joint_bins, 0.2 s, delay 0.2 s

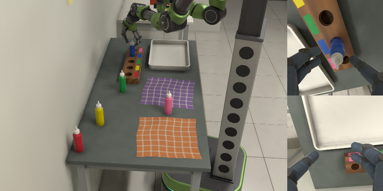R joints 14 -5 110 -35 -84 -122, 436 -378 187, 0 0 -100, -25 97 0, 60, tips 0 -39 145, 12 38 146, -12 38 146. L joints -41 26 60 -17 -49 -142, 552 -177 133, -4 -12 -99, 98 -21 -1, 53, tips 0 36 145, 12 -35 147, -12 -34 147. Torso joints 752. Base. Camera -145 1530 1022, 28 -77 -57, -94 -34 0

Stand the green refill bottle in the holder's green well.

103 134 120 126 127 132 122 128 128 128 128 128 128 128 128 128 132 106 160 117 110 145 121 128 128 128 128 128 128 128 128 128 128 128 128 128
